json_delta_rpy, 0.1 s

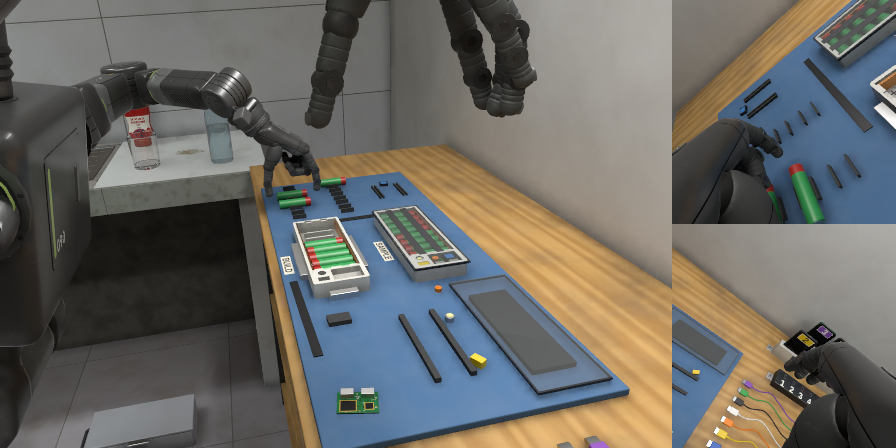R 445 -339 339, 0 0 -100, 100 0 0, 96, tips 15 -12 123, 21 106 124, 4 106 125, -13 107 122, -28 104 102. L 434 311 52, 0 0 -100, -100 -1 0, 55, tips 15 1 124, 15 -95 125, 6 -44 74, -10 -40 66, -21 -39 59. Base. Camera 330 -665 407, 17 90 -41, 98 -21 -5

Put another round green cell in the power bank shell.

{"left": {"position": {"x": 0.2, "y": -0.6, "z": -2.5}, "grip": 0.56, "thumb": {"thumb_x": 0.0, "thumb_y": -2.7, "thumb_z": 0.0}, "index": {"index_x": 0.0, "index_y": 3.1, "index_z": 0.0}}}
